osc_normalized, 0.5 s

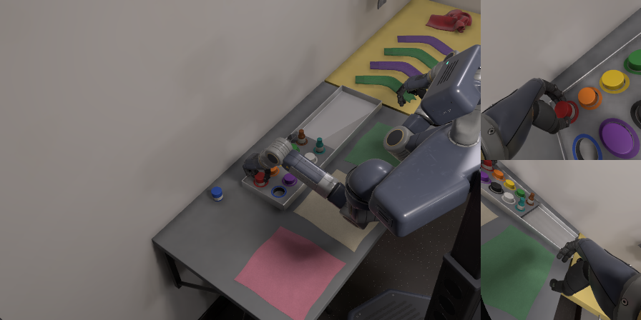R 475 -294 980, 0 0 -100, 92 40 0, 46, tips 15 16 124, 24 77 125, 7 77 125, -10 40 66, -22 39 59. L 584 266 856, 0 0 -100, -95 -32 0, 31, tips 15 -22 125, 24 -68 125, 6 -69 126, -10 -43 56, -22 -42 51. Base. Camera -513 774 2207, 64 -26 -72, -47 -87 -11

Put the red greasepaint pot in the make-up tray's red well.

[0.000, 0.000, 0.000, 0.000, 0.000, 0.000, 0.03, 0.000, 0.000, 0.000, 0.000, 0.000, 0.000, 0.000, 0.000, 0.000, 0.000, 0.000, 0.000, 0.000, 0.000, 0.000, -0.001, -0.002, -0.077, 0.000, 0.000, 0.000, 0.66, 0.000, 0.000, 0.000, 0.000, 0.000, 0.000, 0.000, 0.000, 0.000, 0.000, 0.000, 0.000, 0.000, 0.000, 0.000, 0.000, 0.000, 0.000]
